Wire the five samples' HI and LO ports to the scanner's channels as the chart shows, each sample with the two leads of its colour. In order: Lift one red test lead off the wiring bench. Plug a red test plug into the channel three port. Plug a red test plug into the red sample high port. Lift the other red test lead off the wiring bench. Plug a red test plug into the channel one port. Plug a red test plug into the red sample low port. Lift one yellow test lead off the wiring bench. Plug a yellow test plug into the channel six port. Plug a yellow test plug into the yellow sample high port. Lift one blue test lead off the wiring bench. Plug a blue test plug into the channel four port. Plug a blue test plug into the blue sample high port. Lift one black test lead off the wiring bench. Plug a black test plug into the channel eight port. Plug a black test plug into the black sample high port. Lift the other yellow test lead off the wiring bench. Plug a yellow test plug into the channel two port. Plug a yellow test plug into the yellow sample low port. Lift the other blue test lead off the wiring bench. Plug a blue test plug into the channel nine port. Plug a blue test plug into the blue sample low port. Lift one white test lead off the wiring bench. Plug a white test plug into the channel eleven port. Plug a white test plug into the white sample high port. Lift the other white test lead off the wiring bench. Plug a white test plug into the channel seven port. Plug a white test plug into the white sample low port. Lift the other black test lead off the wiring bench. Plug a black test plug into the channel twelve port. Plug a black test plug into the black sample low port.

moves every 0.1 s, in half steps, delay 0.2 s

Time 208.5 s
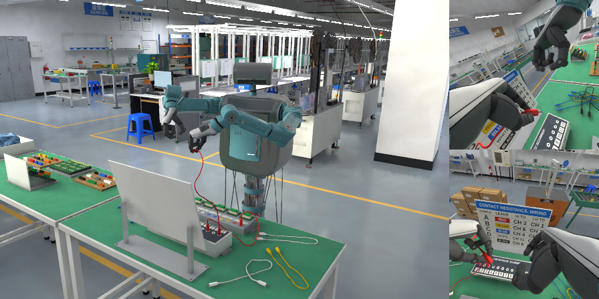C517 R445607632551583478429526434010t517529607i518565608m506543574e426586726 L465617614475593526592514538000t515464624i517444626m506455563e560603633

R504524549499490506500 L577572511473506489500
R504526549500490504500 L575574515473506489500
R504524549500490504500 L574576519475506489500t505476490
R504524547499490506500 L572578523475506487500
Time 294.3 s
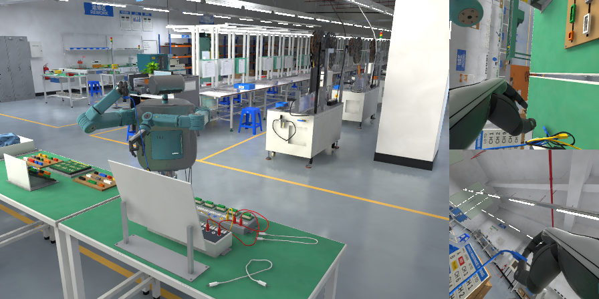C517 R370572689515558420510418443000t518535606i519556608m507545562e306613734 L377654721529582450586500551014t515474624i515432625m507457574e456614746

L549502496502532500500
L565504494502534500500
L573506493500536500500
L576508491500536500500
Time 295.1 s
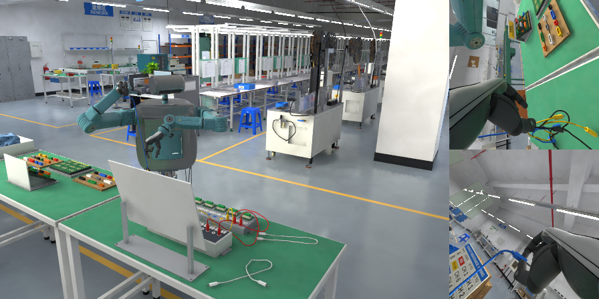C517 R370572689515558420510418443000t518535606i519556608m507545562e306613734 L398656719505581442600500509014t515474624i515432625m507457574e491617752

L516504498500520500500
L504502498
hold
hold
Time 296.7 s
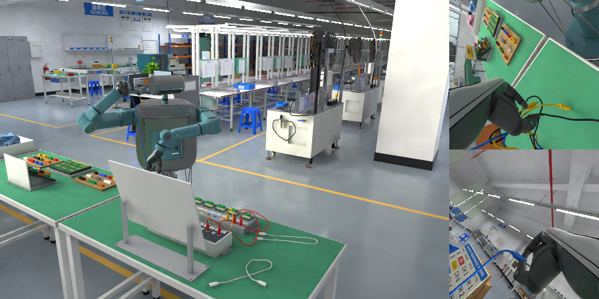C517 R370572689515558420510418443000t519535606i519555608m507545562e306613734 L401680704512585449589468467014t515474624i515432625m507457574e480619748

hold
hold
hold
hold
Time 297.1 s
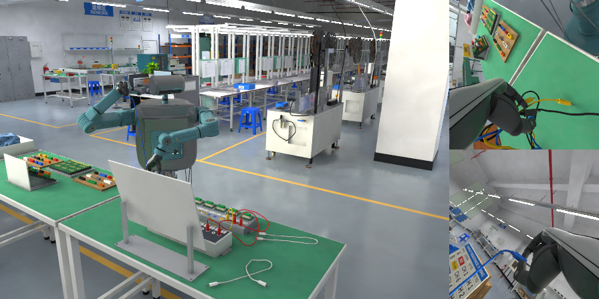C517 R370572689515558420510418443000t519535606i519555608m507545562e306613734 L401683701511585449589468466014t515474624i515432625m507457574e477622748

hold
hold
L498498500t500498500i500502500
L498496500498498500500t500496500i500504500
Li500505500
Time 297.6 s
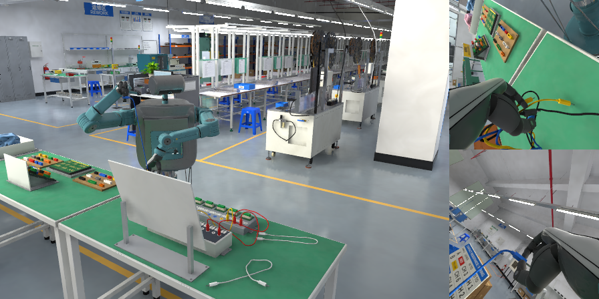C517 R370572689515558420510418443000t519535606i519555608m507545562e306613734 L401683701511585449589468466014t515474624i515432625m507457574e477622748

Lt500496500i500505500
Lt500497500i500505500
Lt500497500i500505500
Lt500497500i501505500
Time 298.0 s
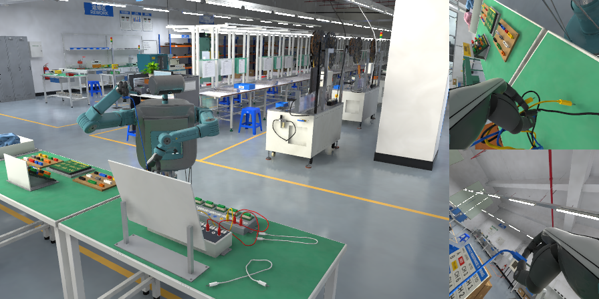C517 R370572689515558420510418443000t519535606i519555608m507545562e306613734 L400683701512585448589468467008t515470624i515437625m507457574e477621748

Lt500497500i501505500
Lt500496500i501505500
Lt501496499i501506498
Lt501485495i502516494m500500497
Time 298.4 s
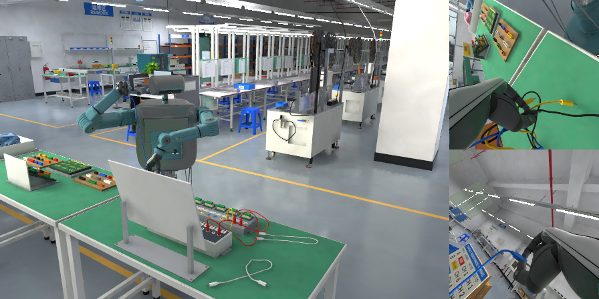C517 R370572689515558420510418443000t519535606i519555608m507545562e306613734 L400683701512585448589468467002t515466624i516442626m507457574e477621748

Lt502476491i504525489
Lt503473489i505526488m500500497
Lm500500497
Lm500500497
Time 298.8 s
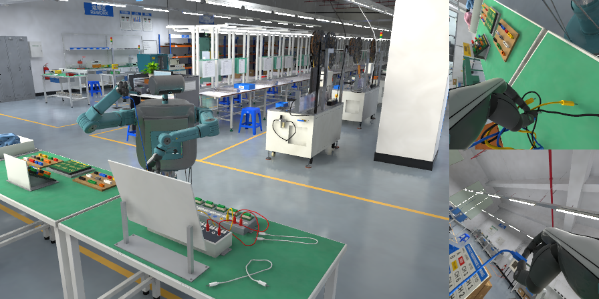C517 R370572689515558420510418443000t519535606i519555608m507545562e306613734 L400683701512585448589468467000t515465624i516444626m507457572e477621748

Lm500500497
Lm500500497
hold
Lm500500497
hold
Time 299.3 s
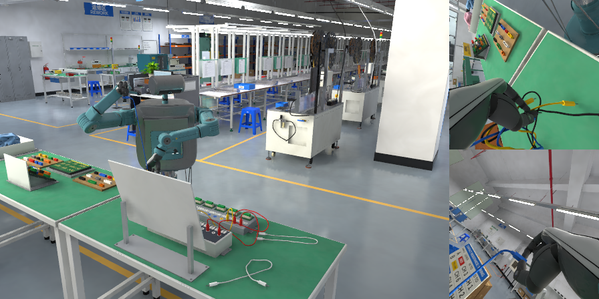C517 R370572689515558420510418443000t519535606i519555608m507545562e306613734 L400683701512585448589468467000t515465624i516444626m507457568e477621748

R500492500 L498504502m500500497
R500476500 L493510505e496498500
R500466500 L491514507e494500499
R500462500 L489512507m500499499e494504499
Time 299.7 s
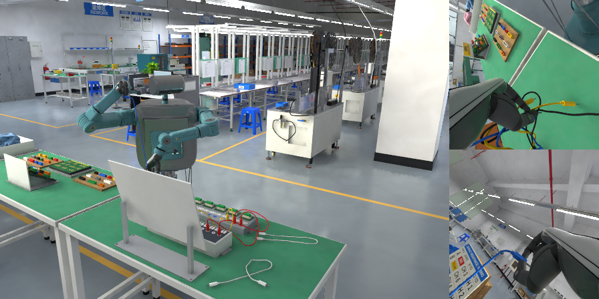C517 R370571689515558420510418443000t519535606i519555608m507545562e306612734 L400683701512585448589468467000t515465624i516444626m507456564e477622748

R500462500 L491514507e494508499
R500462502 L491516507e494506499
R500462502 L489516507
R500462500 L489514507
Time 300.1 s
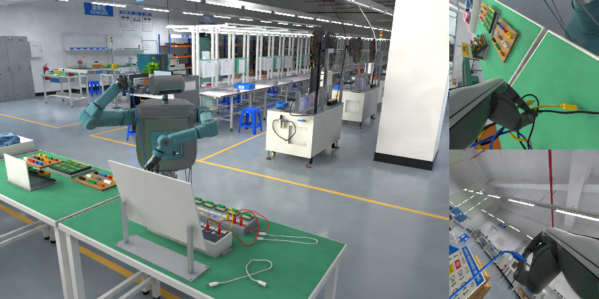C517 R370563689515558420511418443001t519535606i519555608m507545562e309608733 L398686702512585449589468467000t515465624i516444626m507456563e475622747

R498462500 L491514507
R498462500 L491514507
R500462502 L491516507
R500462502 L491516507
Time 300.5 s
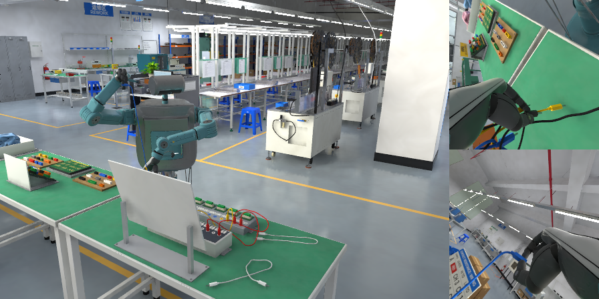C517 R370555689515558420511418443001t519535606i519555608m507545562e312602733 L396689704512585448589468467000t515465624i516444626m507456563e474624747

R500462500 L491516507
R500462500t501516492 L489514507
R500462500 L489514507
R500462502 L491514507
